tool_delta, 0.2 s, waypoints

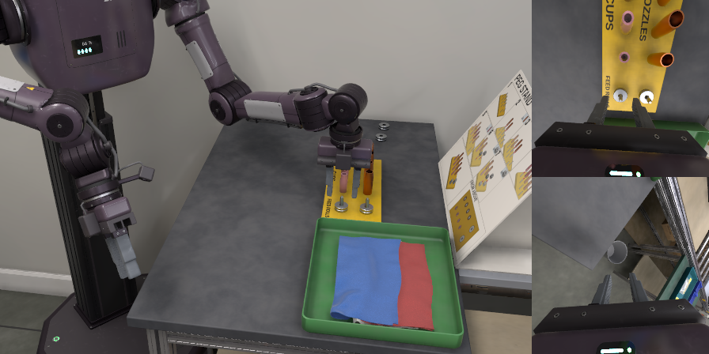R -235 661 811, 33 85 -42, 52 -53 -67, 31. L 163 714 1146, 0 100 0, 98 0 -18, 43. Base. Camera 1604, 0 51 86, 100 1 0

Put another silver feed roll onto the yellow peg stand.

R501500500 L500500493500500500500 B500500500
